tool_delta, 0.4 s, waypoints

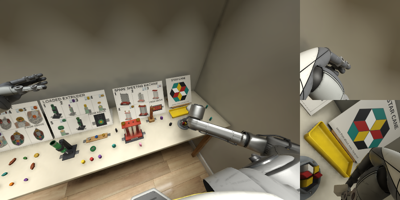R 333 615 494, 47 88 6, -12 0 99, 1, tips 17 38 134, 17 63 135, 7 47 70, -11 45 62. L -440 214 348, 72 1 69, 69 -12 -72, 104, tips 9 10 133, 25 -112 135, 7 -113 135, -11 -113 131. Base. Camera 730, 0 67 74, 100 0 0

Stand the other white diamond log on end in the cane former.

R537502499491500482499t501511496i502490496m500501498r500501499 L500500500 B500500500
